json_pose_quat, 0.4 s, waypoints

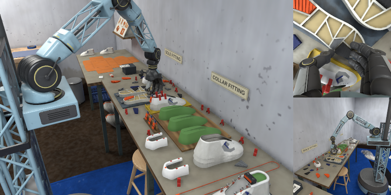R 731 276 62, 0 0 -100, 89 46 0, 49, tips 0 -36 175, 30 32 178, 0 37 179, -30 32 177. Base. Camera 66 -983 717, 39 81 -44, 89 -45 -3
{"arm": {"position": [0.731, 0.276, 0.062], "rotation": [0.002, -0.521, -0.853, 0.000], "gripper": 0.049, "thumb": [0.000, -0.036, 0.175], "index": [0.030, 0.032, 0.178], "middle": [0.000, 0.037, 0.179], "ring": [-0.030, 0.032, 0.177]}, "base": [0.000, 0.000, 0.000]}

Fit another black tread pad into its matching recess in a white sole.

{"arm": {"position": [0.731, 0.276, 0.061], "gripper": 0.051, "thumb": [0.000, -0.037, 0.175], "middle": [0.000, 0.038, 0.179], "ring": [-0.030, 0.033, 0.177]}}
